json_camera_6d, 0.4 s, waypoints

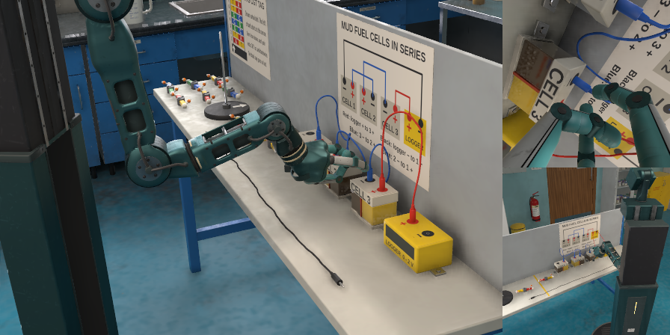R 234 3 1533, 91 14 40, 26 -92 -28, 26, tips 0 29 107, 15 9 152, -16 9 152. Base. Camera 743, -7 -91 -40
{"arm": {"position": [0.234, 0.003, 1.533], "rotation": [-0.333, -0.357, 0.873, 0.262, -0.924, -0.278], "gripper": 0.026, "thumb": [0.000, 0.029, 0.107], "index": [0.015, 0.009, 0.152], "middle": [-0.016, 0.009, 0.152]}, "base": [0.000, 0.000, 0.000]}

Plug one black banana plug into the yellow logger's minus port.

{"arm": {"position": [0.204, 0.031, 1.496], "rotation": [-0.507, -0.078, 0.858, 0.326, -0.939, 0.108], "gripper": 0.027, "thumb": [0.000, 0.029, 0.106], "index": [0.015, 0.009, 0.151], "middle": [-0.015, 0.009, 0.152]}, "base": [0.000, 0.000, 0.000]}
